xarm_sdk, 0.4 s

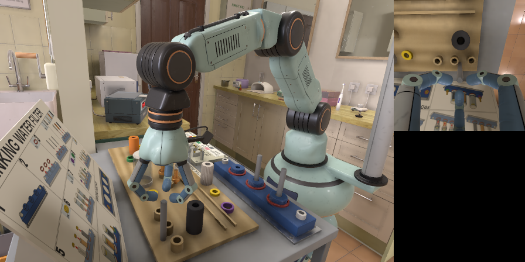R 573 123 117, -1 0 -100, 52 86 -1, 28, tips 0 -22 133, 19 11 133, -19 11 133. Base. Camera 719 475 382, -49 -82 -31, -87 50 6
arm.set_servo_cartesian([573.3, 123.2, 117.0, -179.6, -0.2, 148.9])
arm.set_gripper_position(166)
arm.move_thumb(0.0, -21.8, 132.7)
arm.move_index(19.0, 11.3, 132.6)
arm.move_middle(-18.8, 10.9, 132.5)
base.move(0.0, 0.0, 0.0)

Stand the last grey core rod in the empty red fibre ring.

arm.set_servo_cartesian([575.3, 125.5, 89.2, -179.6, -0.2, 148.9])
arm.set_gripper_position(108)
arm.move_thumb(0.0, -16.8, 132.7)
arm.move_index(15.0, 8.3, 132.6)
arm.move_middle(-14.8, 7.9, 132.6)
base.move(-0.2, 0.1, 0.0)
